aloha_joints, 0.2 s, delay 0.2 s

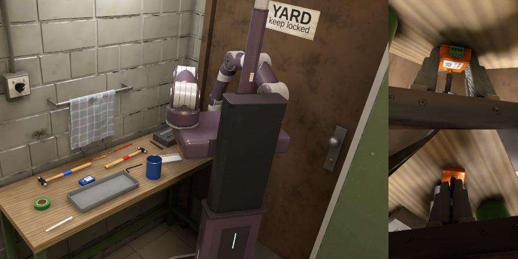R joints -12 56 34 73 2 17 -83, 458 -101 67, 0 1 -100, -100 -7 0, 7. L joints -15 83 26 43 62 46 -139, 466 -67 20, -14 -62 -77, 98 -22 -1, 39. Torso joints 862. Base. Camera -1143 556 1011, 84 -29 -47, -27 -96 11
[-0.262, 1.455, 0.461, 0.744, 1.083, 0.803, -2.434, 0.41, -0.213, 0.976, 0.595, 1.268, 0.035, 0.294, -1.457, 0.08, 0.862, 0.000, 0.000, 0.000]

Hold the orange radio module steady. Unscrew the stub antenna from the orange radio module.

[-0.261, 1.457, 0.459, 0.744, 1.080, 0.805, -2.430, 0.31, -0.217, 0.976, 0.594, 1.270, 0.010, 0.292, -1.393, 0.24, 0.862, 0.000, 0.000, 0.000]
